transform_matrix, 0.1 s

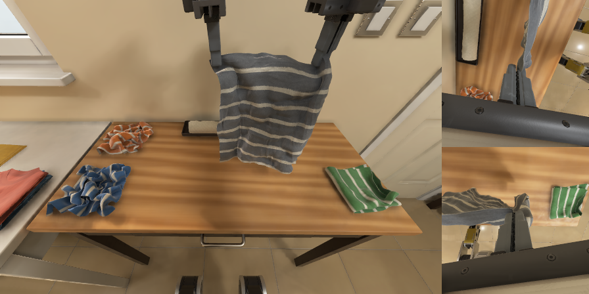R 474 -206 1158, 3 -1 -100, 24 -97 2, 2. L 476 9 1158, 3 -8 -100, -100 0 -3, 2. Base. Head 0 46. Camera 121 0 1260, 70 0 -72, 0 -100 0
right matrix: 0.971 0.238 0.034 0.474 0.239 -0.971 -0.008 -0.206 0.032 0.016 -0.999 1.158; gripper: 0.002
left matrix: -0.007 -0.999 0.031 0.476 -0.997 0.005 -0.076 0.009 0.076 -0.032 -0.997 1.158; gripper: 0.002
base: 0.000 0.000 0.000
head: 0.000 0.799

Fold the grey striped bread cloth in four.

right matrix: 0.970 0.229 0.078 0.497 0.230 -0.973 -0.008 -0.224 0.074 0.026 -0.997 1.152
left matrix: -0.010 -0.997 0.075 0.499 -0.999 0.006 -0.050 -0.008 0.050 -0.075 -0.996 1.153; gripper: 0.000
